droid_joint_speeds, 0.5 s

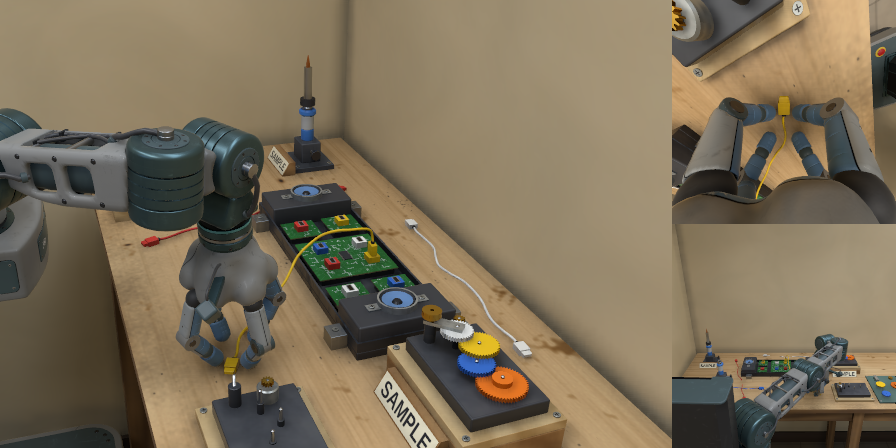R joints 131 -91 74 20 -77 81 -75, 391 -351 801, 6 14 -99, -36 93 11, 38, tips 0 -28 157, 28 0 157, 0 29 158, -29 0 158. Torso joints 494. Base. Camera 236 -1133 1359, 30 84 -45, 94 -33 3

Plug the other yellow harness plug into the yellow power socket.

[0.00, 0.00, 0.01, -0.01, 0.00, 0.00, 0.00, 0.86, 0.000, 0.012, -0.001, -0.015, 0.000, -0.001, 0.000, -0.018, -0.002, 0.015, 0.000, -0.002, 0.000, 0.000, 0.000, 0.000]
